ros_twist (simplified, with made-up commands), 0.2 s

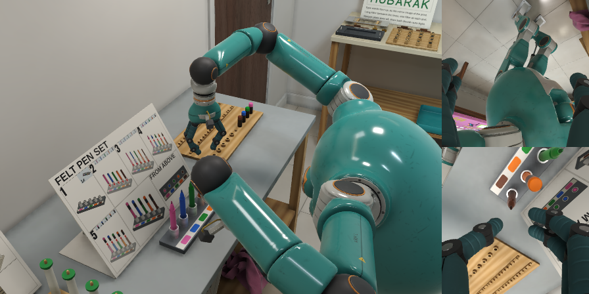R 470 -34 192, 0 0 -100, 85 52 1, 29, tips 0 -23 145, 12 23 146, -12 23 147. L 248 320 211, -34 -24 -91, 60 -80 -1, 126, tips 0 75 145, 12 -74 147, -12 -74 147. Base. Camera 152 947 888, 22 -80 -56, -96 -27 0

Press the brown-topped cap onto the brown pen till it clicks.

right_twist: {linear: {x: -0.006, y: -0.262, z: -0.045}, angular: {x: 0.00, y: 0.02, z: -0.39}}
right_gripper: {position: 0.029}
right_thumb: {thumb_x: 0.000, thumb_y: 0.000, thumb_z: 0.000}
right_index: {index_x: 0.000, index_y: 0.000, index_z: 0.000}
right_middle: {middle_x: 0.000, middle_y: 0.000, middle_z: 0.000}
left_twist: {linear: {x: 0.000, y: 0.000, z: 0.000}, angular: {x: 0.00, y: 0.00, z: 0.00}}
left_gripper: {position: 0.126}
left_thumb: {thumb_x: 0.000, thumb_y: 0.000, thumb_z: 0.000}
left_index: {index_x: 0.000, index_y: 0.000, index_z: 0.000}
left_middle: {middle_x: 0.000, middle_y: 0.000, middle_z: 0.000}
cmd_vel: {linear: {x: 0.000, y: 0.000}, angular: {z: 0.00}}
